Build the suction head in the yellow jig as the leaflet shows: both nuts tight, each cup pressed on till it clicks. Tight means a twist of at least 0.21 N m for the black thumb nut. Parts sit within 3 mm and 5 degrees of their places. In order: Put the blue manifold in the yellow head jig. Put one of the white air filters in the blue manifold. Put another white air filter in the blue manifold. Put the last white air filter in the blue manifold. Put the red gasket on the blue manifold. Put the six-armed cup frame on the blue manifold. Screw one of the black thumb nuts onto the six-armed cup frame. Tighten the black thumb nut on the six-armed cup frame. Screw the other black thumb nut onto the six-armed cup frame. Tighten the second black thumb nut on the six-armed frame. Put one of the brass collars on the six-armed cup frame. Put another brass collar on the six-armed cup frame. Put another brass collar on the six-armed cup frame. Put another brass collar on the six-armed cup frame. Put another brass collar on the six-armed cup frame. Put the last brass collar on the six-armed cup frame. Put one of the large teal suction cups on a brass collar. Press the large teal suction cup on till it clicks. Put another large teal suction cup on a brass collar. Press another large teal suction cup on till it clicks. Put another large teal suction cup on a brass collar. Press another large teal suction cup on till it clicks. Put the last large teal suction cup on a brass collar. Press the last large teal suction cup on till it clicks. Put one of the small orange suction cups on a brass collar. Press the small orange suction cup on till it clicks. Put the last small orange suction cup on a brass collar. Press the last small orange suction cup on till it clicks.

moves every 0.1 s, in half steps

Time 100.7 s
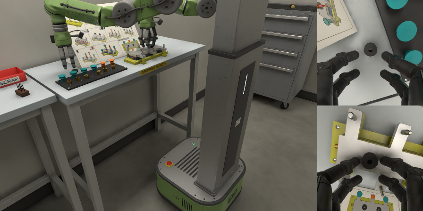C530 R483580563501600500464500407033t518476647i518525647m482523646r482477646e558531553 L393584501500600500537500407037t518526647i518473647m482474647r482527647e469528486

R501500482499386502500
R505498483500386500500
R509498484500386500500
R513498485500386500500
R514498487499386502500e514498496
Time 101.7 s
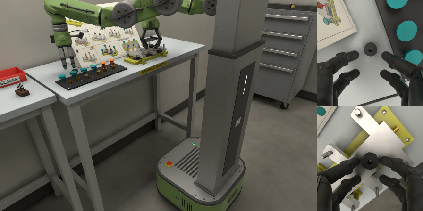C530 R488580557500600500599500513033t518476647i518525647m482524646r482476646e564529551 L393584501500600500537500407037t518526647i518473647m482474647r482527647e469529486

R519498507500384500500e513502499
R518498509500384500500e510502501
R513498512500390500500e508502500
R511500512500410500500e506502502 Le500494500
R507500510500432500500e502502501
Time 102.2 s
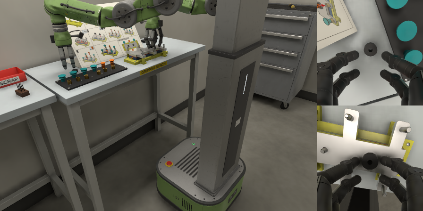C530 R492580559500600500545500589033t518476647i518525647m482524646r482476646e567529551 L393584501500600500537500407037t518526647i518473647m482474647r482527647e469528486

R505498506500462500500
hold
hold
hold
R502500499500512500500t500506500i500494500m500495500r500505500
